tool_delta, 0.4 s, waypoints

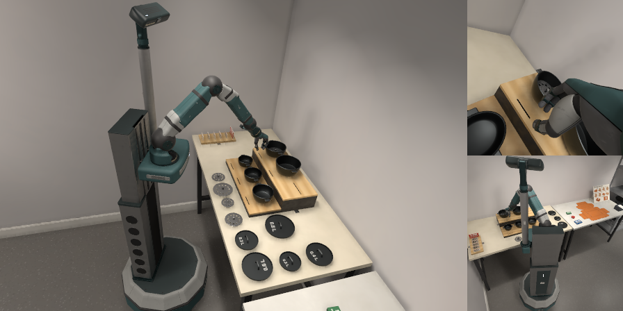R 234 970 1496, 1 100 0, 85 -1 53, 26, tips 15 26 124, 23 67 126, 7 67 125. Base. Camera 1151, 4 57 82, 100 -7 0

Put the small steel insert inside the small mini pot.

R505352577502500499499t500500500i500499500 B500500500
